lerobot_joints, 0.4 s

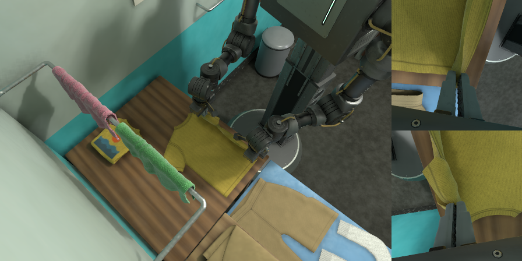R joints 10 -7 -18 90 -8 -108 -76, 428 -101 875, -12 -3 -99, 97 22 -12, 2. L joints -1 -1 -18 95 18 -103 -78, 354 167 820, -17 -4 -98, -96 -21 18, 5. Torso joints 930. Base. Camera 792 385 1882, -25 -39 -89, -82 58 -2
{"right_j1.pos": 9.8, "right_j2.pos": -6.8, "right_j3.pos": -18.1, "right_j4.pos": 89.8, "right_j5.pos": -8.0, "right_j6.pos": -108.2, "right_j7.pos": -75.7, "right_grip.pos": 2, "left_j1.pos": -1.4, "left_j2.pos": -0.9, "left_j3.pos": -17.5, "left_j4.pos": 94.8, "left_j5.pos": 17.9, "left_j6.pos": -103.2, "left_j7.pos": -78.0, "left_grip.pos": 5, "t1.pos": 930.2, "forward.pos": 0.0, "left.pos": 0.0, "turn_left.pos": 0.0}

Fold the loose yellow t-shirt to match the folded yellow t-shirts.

{"right_j1.pos": 16.2, "right_j2.pos": -8.4, "right_j3.pos": -16.9, "right_j4.pos": 77.0, "right_j5.pos": -7.8, "right_j6.pos": -104.7, "right_j7.pos": -76.2, "right_grip.pos": 5, "left_j1.pos": 0.9, "left_j2.pos": -2.4, "left_j3.pos": -14.8, "left_j4.pos": 90.4, "left_j5.pos": 17.4, "left_j6.pos": -104.6, "left_j7.pos": -80.0, "left_grip.pos": 6, "t1.pos": 930.2, "forward.pos": 0.0, "left.pos": 0.0, "turn_left.pos": 0.0}
